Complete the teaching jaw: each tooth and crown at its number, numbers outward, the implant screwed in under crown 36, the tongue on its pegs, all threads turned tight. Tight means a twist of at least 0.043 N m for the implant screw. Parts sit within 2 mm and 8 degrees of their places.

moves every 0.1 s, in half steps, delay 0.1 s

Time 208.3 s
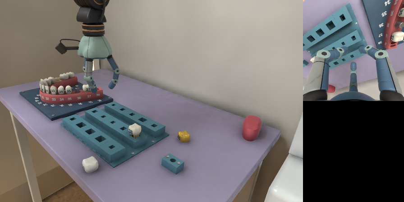C523 R464552398501600503515497599043t500475646i521512647m466520647e413443344

R566500420497472500500
R568500418497472500500
R568502418497472497500
R562506424497472497500
R558514431496472499500
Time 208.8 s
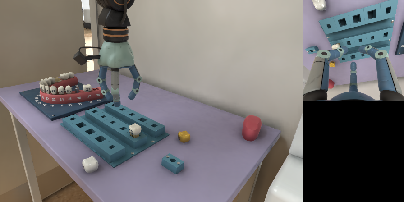C523 R481553376500600502489498599043t500475646i521512647m466520647e419443339

R547532445497472500500
R532548464499474499500
R515554481
R506550494499496499500
R500538500
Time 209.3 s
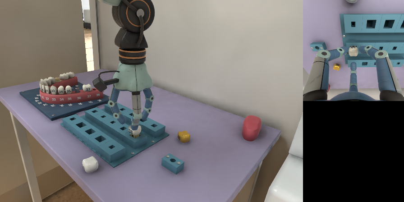C523 R489565367500600500472500596043t500475646i521512647m466520647e428448340

R499526501
R500514500
hold
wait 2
Rt500504501i496498500m504498500
hold
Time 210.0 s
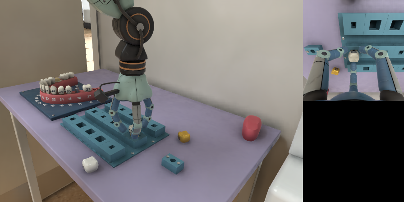C523 R489568367501600500472500596043t500475646i521512647m466520647e429449341

Rt500505501
Rt500505500i496498500m504498501
Rm504498500
Rm504497500
Rm505497499
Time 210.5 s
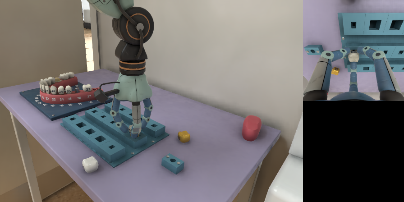C523 R489568367501600500472500596030t500483647i516509647m472516647e429449341

Rm505497500
Ri499500499
Rt500500499m505497500
Rt500500498i498500498m506497498
Rt500501498i497500499m507496498
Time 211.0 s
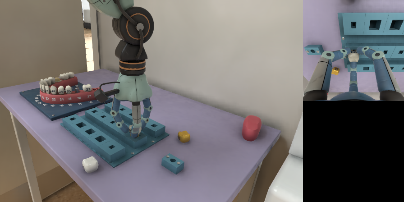C523 R489568367501600500472500596028t500482647i516508647m474515648e429449341

R500498500i496501498
R500486500t500502500i495501499m507496498
R500470500500498500500t500503500i494501499
R500452500500494500500
R497440503500486500500
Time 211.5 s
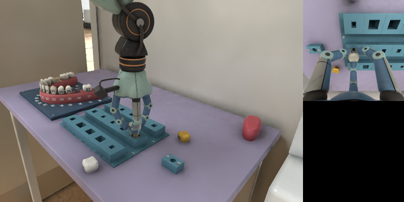C523 R489564367501600500471500596027t500483646i515509647m475514647e426447340

R489436517500476500500
R481438537500468500500
R467456560500464500500
R459480574499464501500
R455492581499462501500
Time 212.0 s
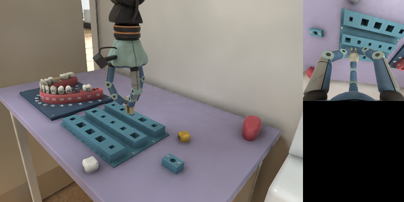C523 R483549377501600500447500585027t500483646i515509647m475514648e418443340

R453498583500464500500
R452500584501464501500
R452502584501464501500
R455502584500464500500
R455502584501464501500
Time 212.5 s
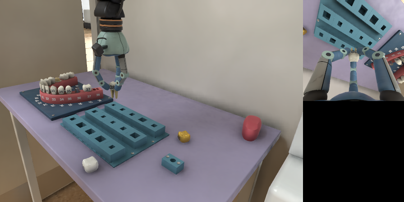C523 R471549399501600499421501561027t500483646i515509647m475514648e416445348

R452500584503462500500
R452500584503464500500
R452500584501464501500
R456502580500464500500
R460502573500464500500
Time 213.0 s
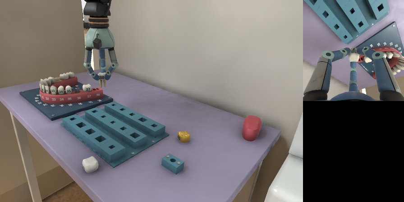C523 R458549423501600500405501531027t500483646i515509647m475514648e415450358

R464500563501464501500
R473500549501464501500
R481500534501466501500
R490500519503478500500
hold
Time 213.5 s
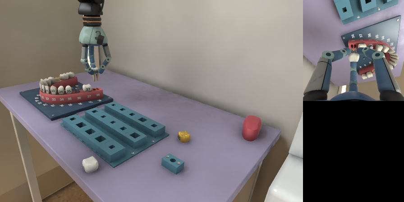C523 R450549436501600500400501498027t500483646i515509647m475514648e414454365

hold
R500500500
hold
hold
R500512500499498501500
R501524501499494501500
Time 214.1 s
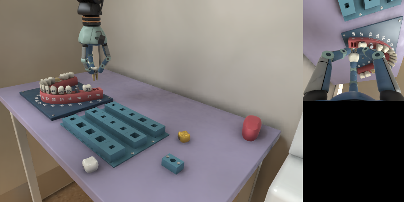C523 R450549437501600501400501497027t500483646i515509647m475514648e415454365

R503532503499494501500
R501532501499494501500
R500534500
R500536500
R500534500
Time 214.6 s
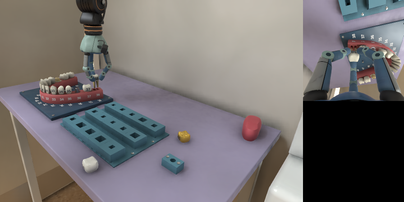C523 R450558437499600499400499492027t500483646i515509647m475514648e417458369

R500528500
R500522500
R500516500
hold
hold
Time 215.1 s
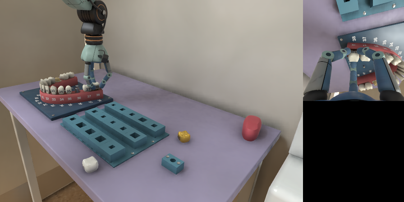C523 R450564437499600499400499492027t500483646i515510647m475514648e417460370

hold
Rt500496499i503502500m496502500
hold
Rm497502499
Rt500494500i503502499m496502499
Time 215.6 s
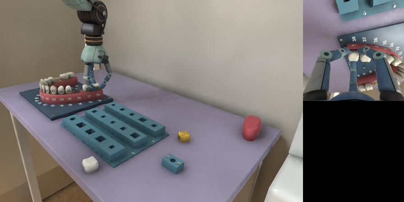C523 R450564437499600499400499492033t500479646i517511647m472516647e417460370

Rt500496501i504501500m496503500
Rm496503500
Rm496503500
hold
hold
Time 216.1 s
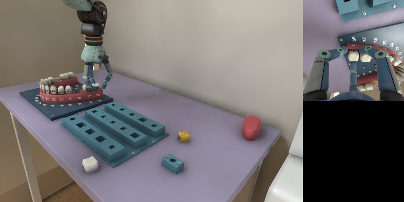C523 R450564437499600499400499492043t500475647i521512647m466519647e417460370

hold
R500486500
R501468499
R506452494500504500500
R514448488500512500500
R531460474500522500500
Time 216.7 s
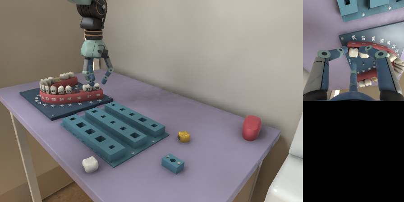C523 R451557436500600500400499495043t500475647i521512647m466520647e416456367

R549478458500532500500
R558490451500538500500
R561496448500538500500
R560500449499536499500
R558500451499536499500
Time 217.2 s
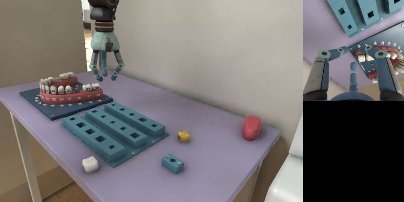C523 R465552424499600500403499526043t500475647i521512647m466520647e421454360

R558500451500538500500
R560500449500538500500
R561500448499538499500
R560500449499536499500
R558500451500536500500
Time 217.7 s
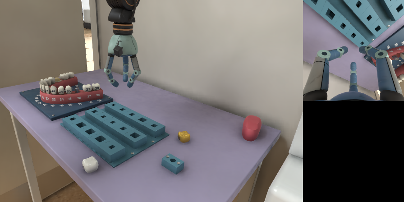C523 R481552411500600500419500558043t500475647i521512647m466520647e426454355

R560500449500538500500
R560500449499538499500
R561500451499538499500
R560500452499536499500
R560500449499536499500
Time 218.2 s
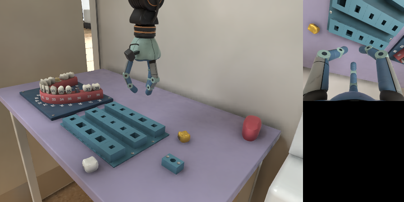C523 R498552397500600500444500583043t500475647i521512647m466520647e434456351

R560502447500538500500
R560500449500538500500
R561502451499538499500
R560504449499536499500
R557514452501536499500
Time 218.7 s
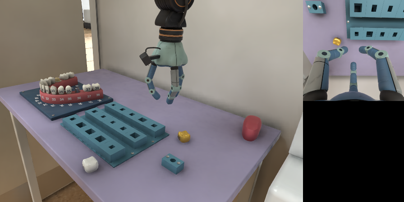C523 R514552383500600500477500597043t500475647i521512647m466520647e443462347

R551524455501538499500
R539536465499536499500
R525540480499530499500
R513534493
R506526497500504500500
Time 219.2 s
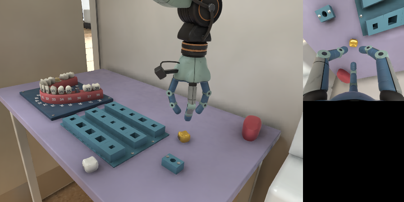C523 R525560374500600500508500600043t500475647i521512647m466520647e450468345

R500514497500502500500
hold
hold
hold
hold
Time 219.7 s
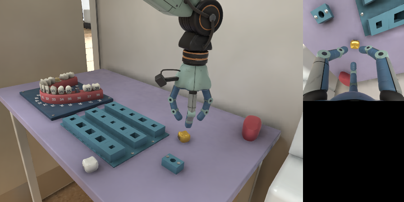C523 R525563374500600500509500600043t500475647i521512647m466520647e450469345

R489508500500502500500
R480518500500506500500
R483530500500508500500
R492540500500508500500
R497542500
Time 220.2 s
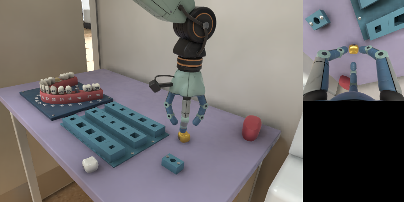C523 R522569374500600500514500599043t500475647i521512647m466520647e450468346

R499536501500502500500
R499528501
R500518500
R500510500
hold
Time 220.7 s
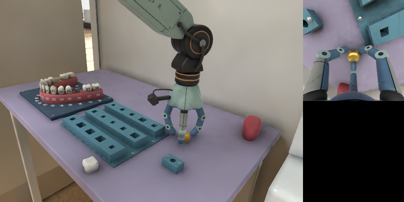C523 R522576374500600500515500599043t500475647i521512647m466520647e452471347

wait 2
Rt500505500i497498500m505497500
hold
Rt500505500i496498500
Rt500504500i496498500m505497500
Rm505497500
